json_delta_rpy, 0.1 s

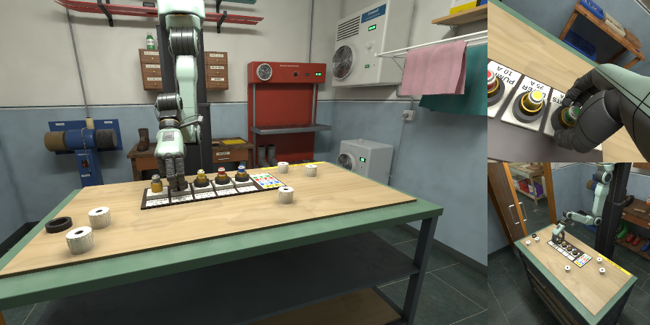R 534 -96 53, -1 4 -100, 98 -20 -2, 43, tips 19 24 149, 31 86 150, 8 86 150, -13 51 68. Base. Camera 1236 -121 300, -91 31 -27, 32 95 -2

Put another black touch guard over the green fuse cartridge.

{"arm": {"position": {"x": 0.0, "y": 0.0, "z": -0.5}, "rotation": {"roll": 0.0, "pitch": 0.0, "yaw": -0.2}, "grip": 0.24, "thumb": {"thumb_x": -0.4, "thumb_y": -6.6, "thumb_z": 0.9}, "index": {"index_x": 0.4, "index_y": 2.8, "index_z": 0.6}, "middle": {"middle_x": -0.1, "middle_y": 3.1, "middle_z": 1.2}}}
